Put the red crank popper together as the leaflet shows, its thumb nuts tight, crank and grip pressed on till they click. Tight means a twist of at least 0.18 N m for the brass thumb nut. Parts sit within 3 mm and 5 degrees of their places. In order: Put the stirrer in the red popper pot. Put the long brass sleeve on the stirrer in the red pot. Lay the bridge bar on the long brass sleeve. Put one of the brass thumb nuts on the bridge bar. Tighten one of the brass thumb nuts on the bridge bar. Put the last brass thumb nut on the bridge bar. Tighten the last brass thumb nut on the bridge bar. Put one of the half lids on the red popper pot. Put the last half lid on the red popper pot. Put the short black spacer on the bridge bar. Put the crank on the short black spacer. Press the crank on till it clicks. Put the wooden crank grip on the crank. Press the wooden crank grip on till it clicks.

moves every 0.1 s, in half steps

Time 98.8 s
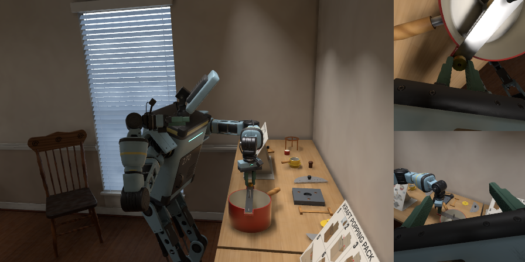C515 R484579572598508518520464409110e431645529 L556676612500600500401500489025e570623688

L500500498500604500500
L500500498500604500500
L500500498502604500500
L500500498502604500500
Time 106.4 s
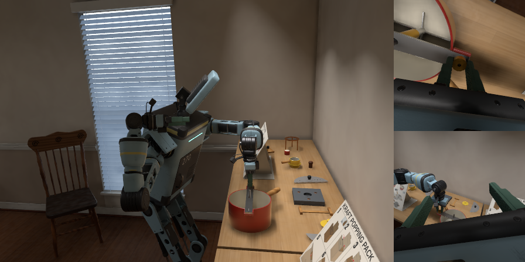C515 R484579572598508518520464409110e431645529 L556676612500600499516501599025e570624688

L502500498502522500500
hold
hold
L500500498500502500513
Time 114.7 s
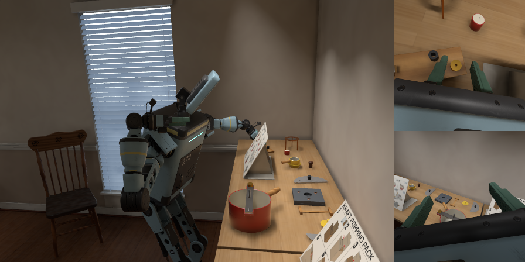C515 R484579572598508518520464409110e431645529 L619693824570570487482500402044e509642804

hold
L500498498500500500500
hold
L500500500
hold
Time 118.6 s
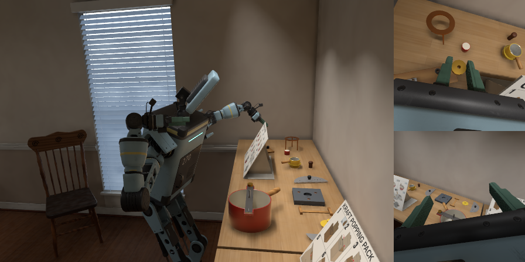C515 R484579572598508518520464409110e431645529 L622654823571569487482500402027e512633804

L498400472500502500500e514486500
L494412454
L491426432500504500500
L489448412500506500500
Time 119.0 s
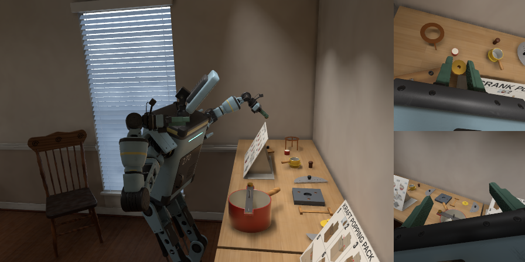C515 R484579572598508518520464409110e431645529 L621636811571569486480500402027e514630804

L489470402500506500500
L487486396500506500500e490506502
L487496394500506500500e494510500
L487500394498506500500
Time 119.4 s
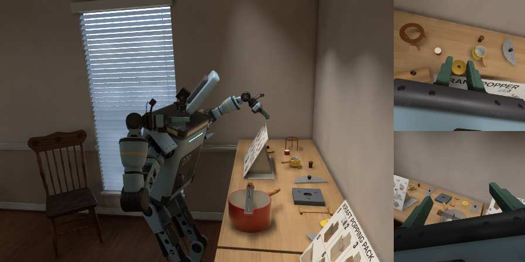C515 R484579572598508518520464409110e431645529 L618633788570570483476501403027e511631805

L487500394498506500500
L485498394500506500500
L485500394500508500500
L487500394e526494496
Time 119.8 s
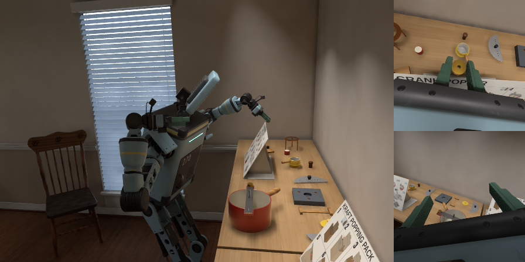C515 R484579572598508518520464409110e431645529 L614633765569569480472501404027e512629805

L487500394500506502500e534494494
L487498394500506500500
L487502394500506500500
L487500394500506500500
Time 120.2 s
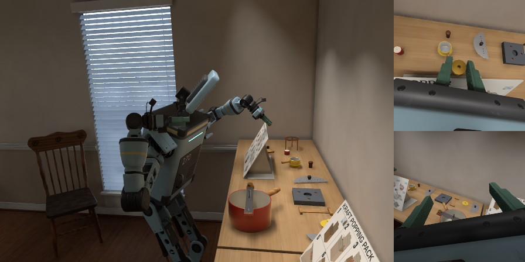C515 R484579572598508518520464409110e431645529 L611633741568569477468501405027e520626803

L485498394500506500500
L485498394500506500500
L487498394500506500500
L487500394500506500500
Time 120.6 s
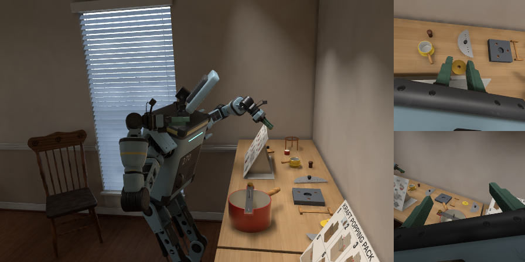C515 R484579572598508518520464409110e431645529 L607633718567570474464501407027e534621797

L487500394500508500500
L487498394500506500500
L487498394500506500500e575468437
L485500394500506500500e569466433
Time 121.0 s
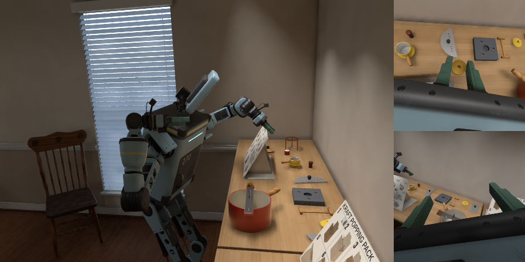C515 R484579572598508518520464409110e431645529 L604633694566570471459501409027e550615785

L485498394500506500500e567468425
L487498396500506500500e563472417
L487500394498506500500e557474413
L487500394498506500500e551476410
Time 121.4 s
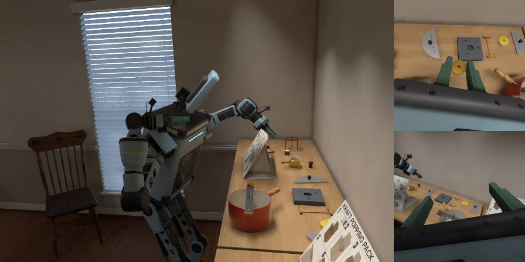C515 R484579572598508518520464409110e431644529 L601633671564570468455500411027e564608767

L485502394500506500500e545476406
L485498394500506498500
L485498394500506498500
L487500404500506500500
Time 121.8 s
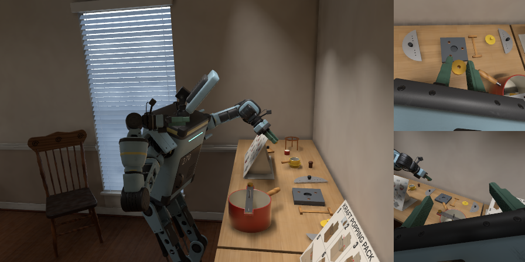C515 R484579572598508518520464409110e431645529 L597633648563570465451501413027e573604745

L489498418
L491498444498504500500e506486448
L496500476e500490476
Le500500496
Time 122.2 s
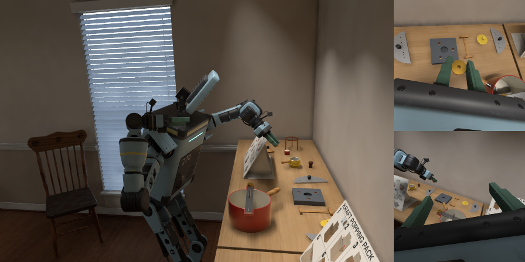C515 R484579572598508518520464409110e431645529 L596633638562570464450500414027e575602733

L500498502500500500500
hold
hold
hold
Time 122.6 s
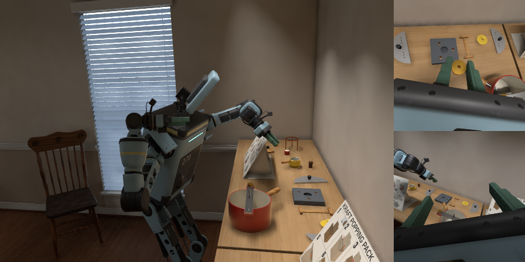C515 R484579572598508518520464409110e431645529 L596633638562570464450500414027e575602733

hold
B500497495
B501491486
B502484475
B503479466
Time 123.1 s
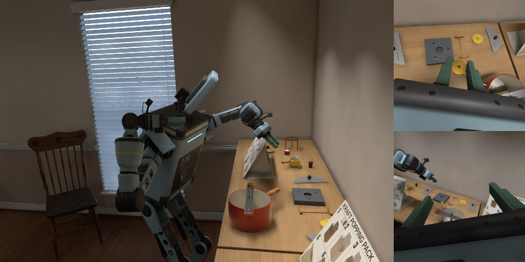C515 R479579569599508514516464408110e424645527 L594633630560570461446500416027e576602725

B503474459
B503470453
B503467448
B503465445
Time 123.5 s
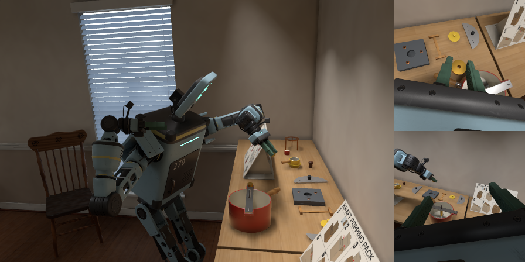C515 R463579556600508503505464407110e400645521 L584633603555570455437500423027e578602696

B503465445
B503467447
B502469451
B502472456
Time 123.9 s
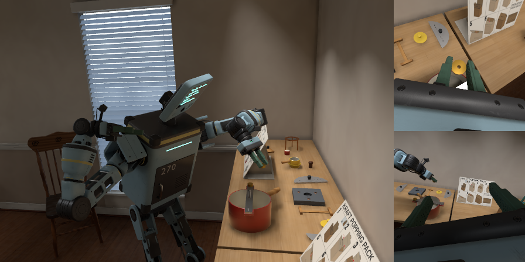C515 R435579541598508484488464407110e370645519 L563633565546570445423500436027e575602662

B502477463
B502482471
B502488481
B501494490
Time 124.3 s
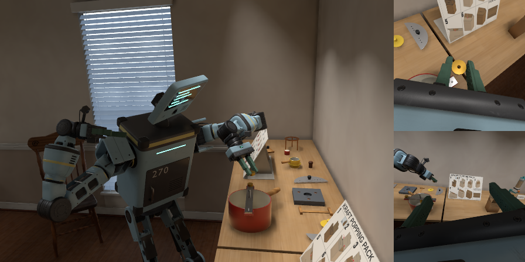C515 R420579536597508475479465409110e354645520 L549633548541570441418500443027e571602644

hold
hold
hold
hold
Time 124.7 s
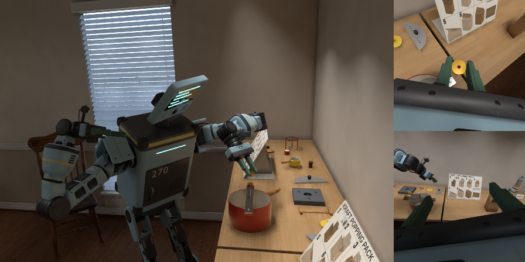C515 R420579537596508475479464409110e353645520 L549633548541570441418500443027e571602643

hold
hold
hold
L501530502
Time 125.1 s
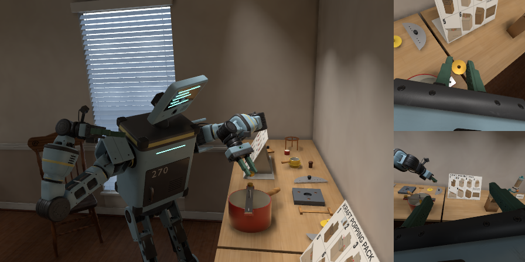C515 R420579536596508475479464409110e353645520 L549633548541570441418500443027e571602643

L500564500
L500588500
L501594502e508544498
L499596503e505544497
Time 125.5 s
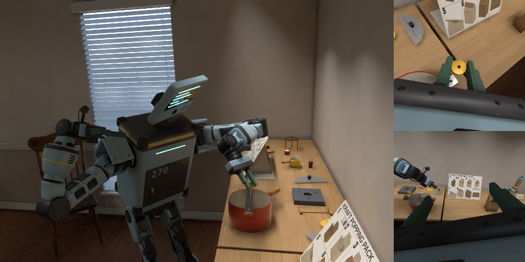C515 R420579536596508475479464409110e353645520 L549651548541570441418500443027e572611643

L499588503e505546497
L500576500e503540496
L500562500e500532496
L500530500
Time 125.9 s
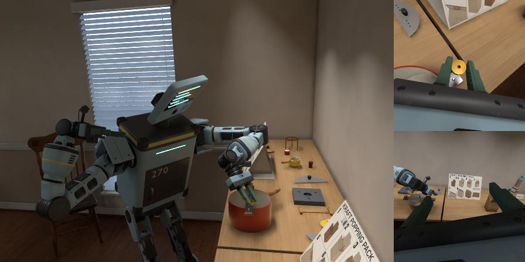C515 R420579536596508475479464409110e353645520 L549667548540570441418500443027e573619642

hold
hold
hold
L492506515
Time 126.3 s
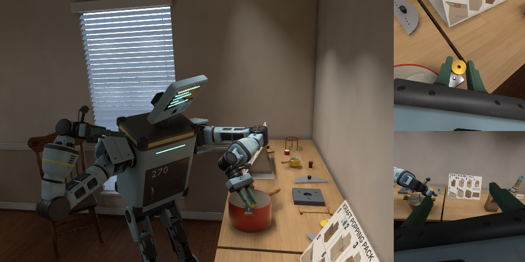C515 R420579536596508475479464409110e353645520 L548669549540570441418500443027e573620642

L485512529
L490512525
L497510508
L500510500
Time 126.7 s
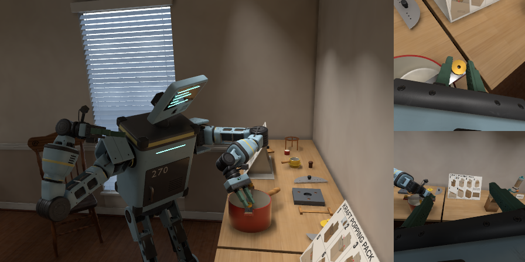C515 R420579536596508475479464409110e353645520 L547671553540570441418500443027e574622644

L499512498
L500514500
L500512500
L500508500
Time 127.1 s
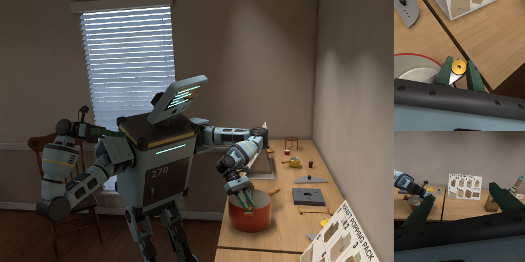C515 R420579536596508475479464409110e353645520 L547674553540570441418500443027e574624644

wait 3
L501502502
hold
hold
L501502502500500500517
